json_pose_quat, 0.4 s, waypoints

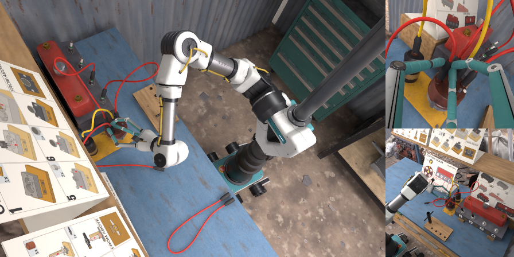R 621 -320 189, 53 -78 -33, -84 -54 -8, 9, tips 0 -16 199, 5 6 196, -3 8 196. Camera 664 140 1218, -29 -28 -91, -87 47 13
{"arm": {"position": [0.621, -0.320, 0.189], "rotation": [0.247, 0.703, -0.412, 0.525], "gripper": 0.009, "thumb": [0.000, -0.016, 0.199], "index": [0.005, 0.006, 0.196], "middle": [-0.003, 0.008, 0.196]}}

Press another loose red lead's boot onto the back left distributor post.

{"arm": {"position": [0.619, -0.320, 0.166], "rotation": [0.247, 0.704, -0.412, 0.524], "gripper": 0.033, "thumb": [0.001, 0.016, 0.185], "index": [-0.026, -0.013, 0.178], "middle": [0.020, -0.016, 0.180]}}
